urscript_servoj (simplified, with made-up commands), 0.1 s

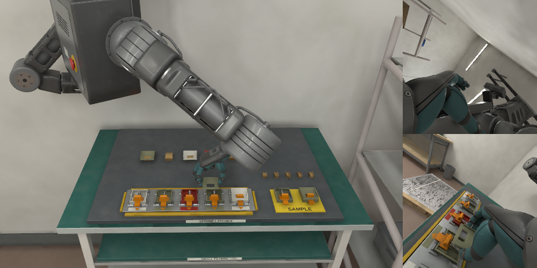R joints 41 57 -86 108 91 -71 -106, 255 -209 89, -1 0 -100, -87 49 1, 51, tips 15 14 124, 24 80 125, 6 80 125, -10 43 56. L joints -54 13 -7 138 155 -81 13, 146 147 518, -40 -20 90, -79 57 -22, 96, tips 15 12 123, 21 -106 124, 4 -106 125, -13 -107 122. Torso joints 567. Base. Camera -231 -990 873, 42 73 -54, 87 -50 0
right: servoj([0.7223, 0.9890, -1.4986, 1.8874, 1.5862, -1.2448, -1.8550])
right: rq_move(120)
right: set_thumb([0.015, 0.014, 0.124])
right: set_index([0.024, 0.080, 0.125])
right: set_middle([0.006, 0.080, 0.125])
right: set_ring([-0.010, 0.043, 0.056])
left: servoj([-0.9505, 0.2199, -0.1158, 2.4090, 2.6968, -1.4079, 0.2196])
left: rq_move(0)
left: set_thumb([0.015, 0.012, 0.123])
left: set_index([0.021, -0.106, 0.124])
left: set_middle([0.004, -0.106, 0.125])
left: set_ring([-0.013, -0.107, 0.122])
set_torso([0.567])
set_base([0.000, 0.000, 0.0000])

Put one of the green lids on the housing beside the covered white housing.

right: servoj([0.7083, 1.0183, -1.4938, 1.8548, 1.5977, -1.2445, -1.9197])
right: rq_move(158)
right: set_thumb([0.016, 0.032, 0.121])
right: set_index([0.023, 0.070, 0.124])
right: set_middle([0.006, 0.071, 0.123])
